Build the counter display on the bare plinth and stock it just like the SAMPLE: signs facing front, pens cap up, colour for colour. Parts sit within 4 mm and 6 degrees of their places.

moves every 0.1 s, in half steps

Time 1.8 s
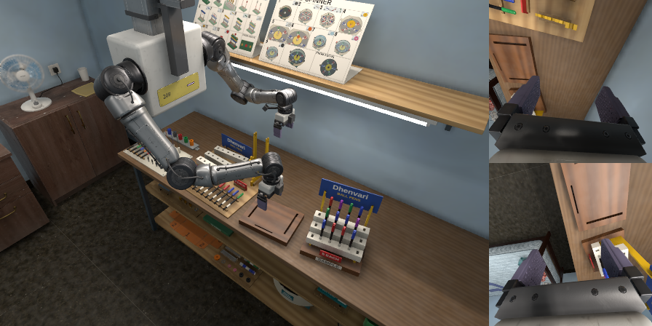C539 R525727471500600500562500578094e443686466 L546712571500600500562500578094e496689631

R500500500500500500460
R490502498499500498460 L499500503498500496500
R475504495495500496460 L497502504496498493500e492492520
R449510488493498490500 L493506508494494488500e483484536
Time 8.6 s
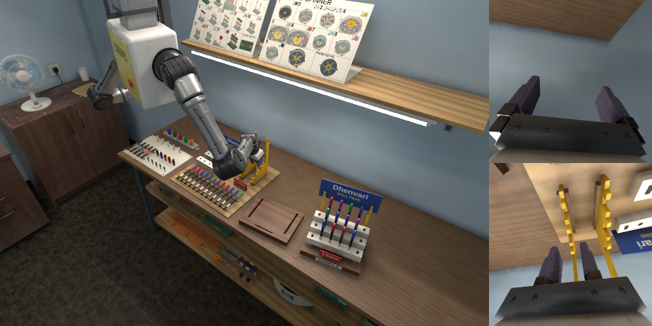C539 R515758567522594526424500565032e485688479 L403718685547570554425500566094e316685611

R512548510
R507532510
R505516506
R502508504
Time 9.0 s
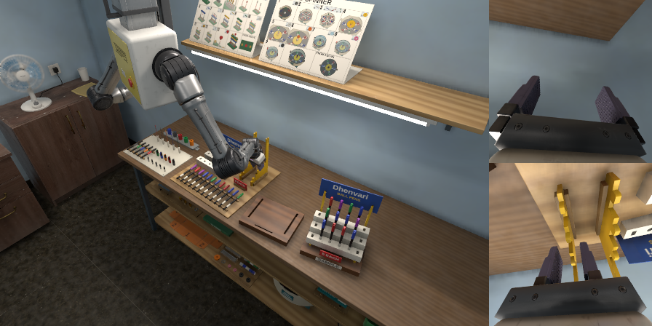C539 R517765569522594526424500565032e484690484 L403718685547570554425500566094e316685611

hold
hold
hold
R505520502
R510540506
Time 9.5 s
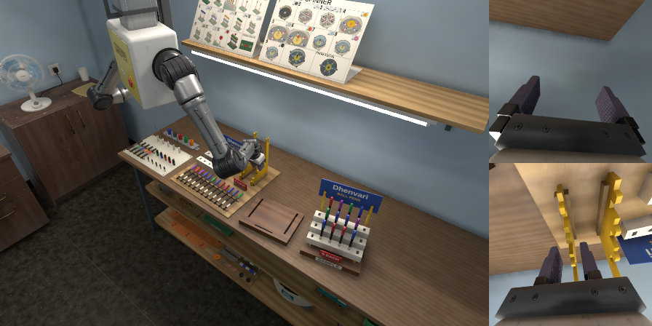C539 R517766569523594526424500565032e484691485 L403718685547570554425500566094e316685611

R509546513
R508540511
R506530508
R505520504498500501468
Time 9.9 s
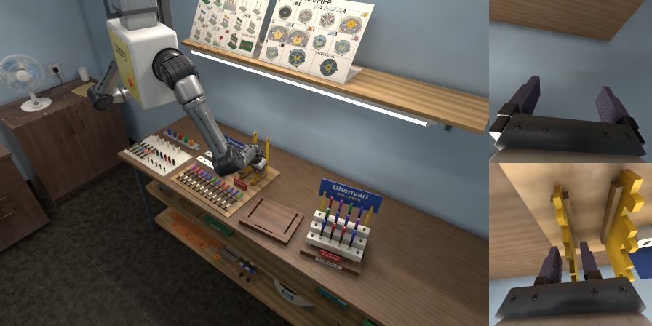C539 R519775571522594526424500565032e483694491 L403718685547570554425500566094e316685611

R502512504
R501506502
R502502499
hold
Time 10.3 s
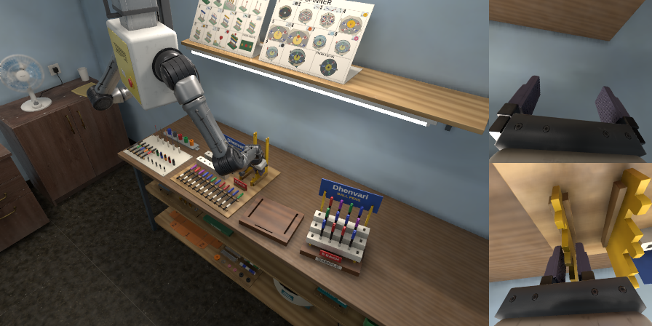C539 R520777571522594526424500565016e483694493 L403718685547570554425500566094e316685611

hold
R500500500
hold
hold
R500482500
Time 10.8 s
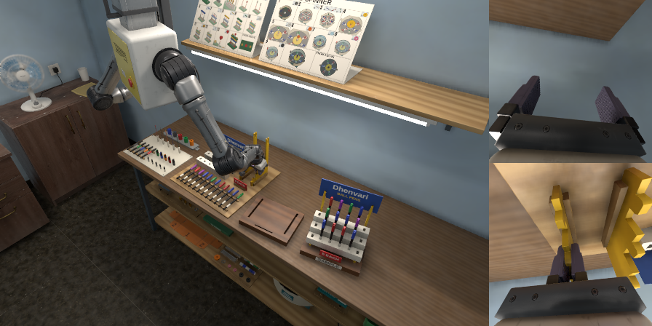C539 R520777571522594526424500565008e483694493 L403718685547570554425500566094e316685611

R502460499
R506434490e521474462
R511424474500498500500
R526444441500496500500
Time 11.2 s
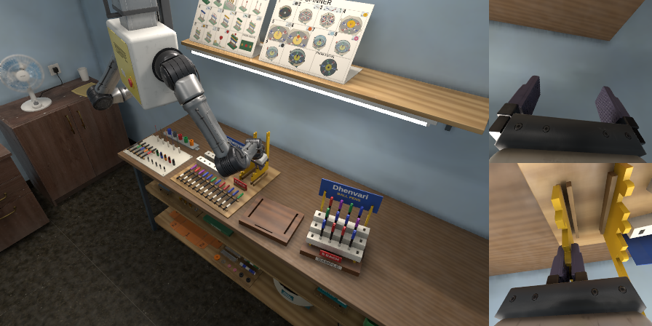C539 R521765569522594526424500565008e487689486 L403718685547570554425500566094e316685611

R536474414500494500500
R543492396500494500500
R545498395500494500500
R545500395500494500500
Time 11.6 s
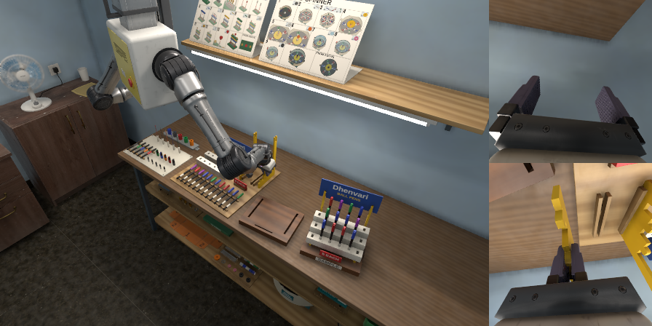C539 R529761549521594526421500562008e491679471 L403718685547570554425500566094e316685611

R544500394500494500500
R544500394500496500500
R545500395500496500500
R545500395500494500500
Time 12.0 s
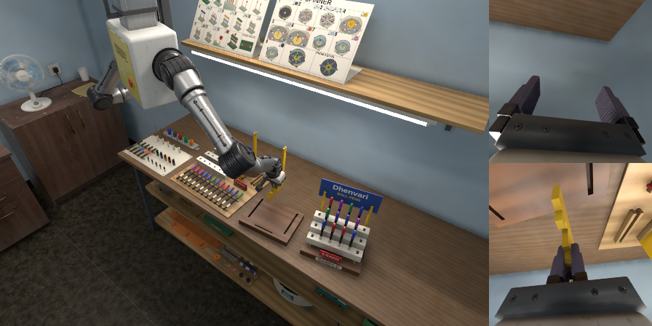C539 R539761527520594527419500559008e494667461 L403718685547570554425500566094e316685611

R545498395500494500500
R545498395500494500500
R544500398500494500500
R541502402
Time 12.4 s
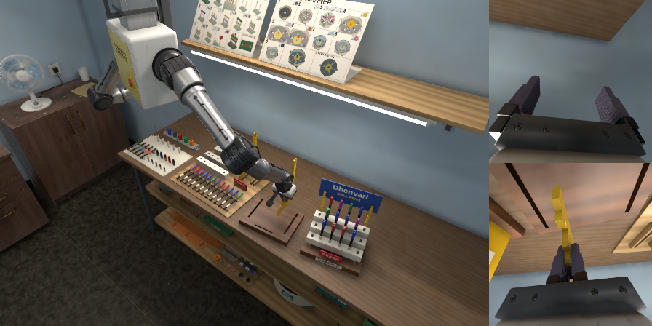C539 R548761505519594528416500555008e496658456 L403718685547570554425500566094e316685611

R535506412498496501500
R524518438500496500500
R513528468
R503522492
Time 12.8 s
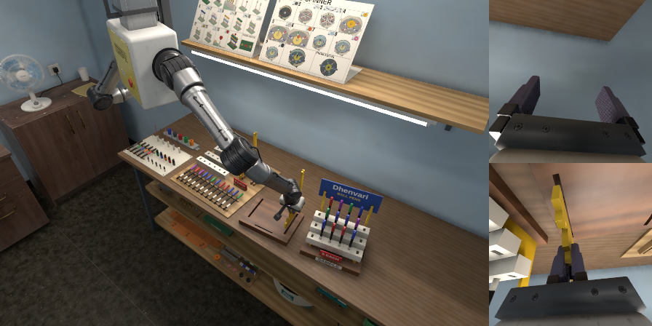C539 R554764491518594529415500553008e495660456 L403718685547570554425500566094e316685611

R500508500
hold
hold
hold
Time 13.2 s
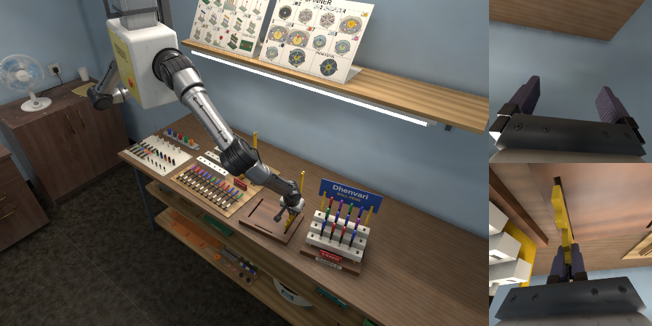C539 R554766491518594529415500553008e495661457 L403718685547570554425500566094e316685611

hold
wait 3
R501514497
R501528497
R498538501
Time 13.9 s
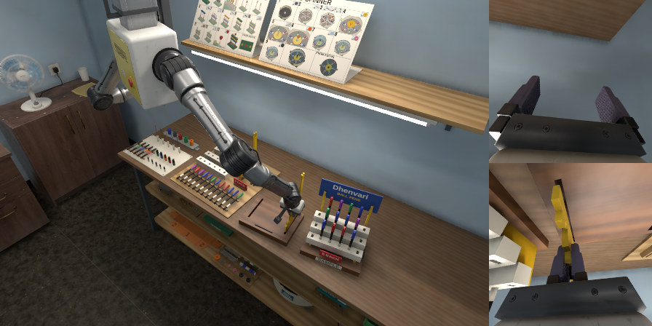C539 R554768490518594529415500553008e495664459 L403718685547570554425500566094e316685611

R498538501
R502534499
R499530498
R499518498
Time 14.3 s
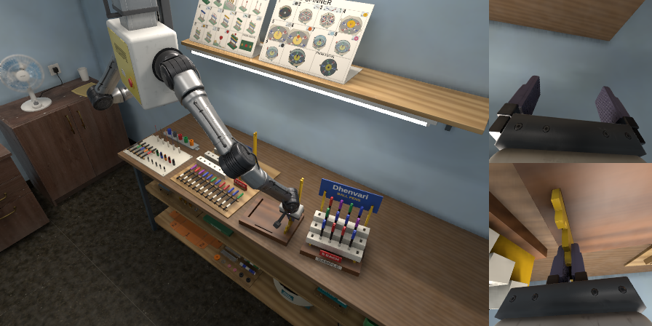C539 R554776491518594529415500553008e493671464 L403718685547570554425500566094e316685611

R499508498
hold
R499502498
hold
